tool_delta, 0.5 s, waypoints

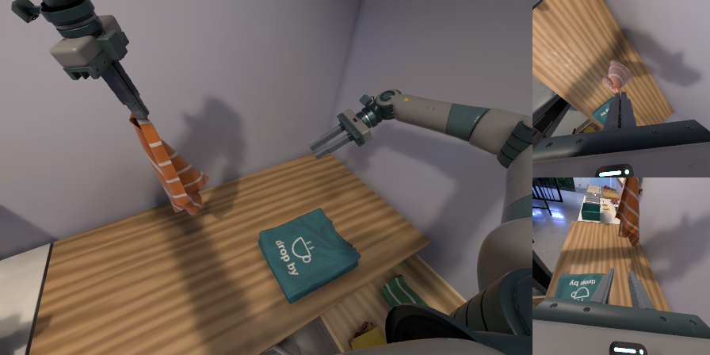R 173 447 576, -81 57 -16, -22 -4 97, 35. L -290 236 448, 7 98 19, 4 -20 98, 2. Base. Head -18 45. Camera 1661, 0 71 71, 100 0 0

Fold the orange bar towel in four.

R498501500500500500500 L497503501501501500498 B408541569 E501500
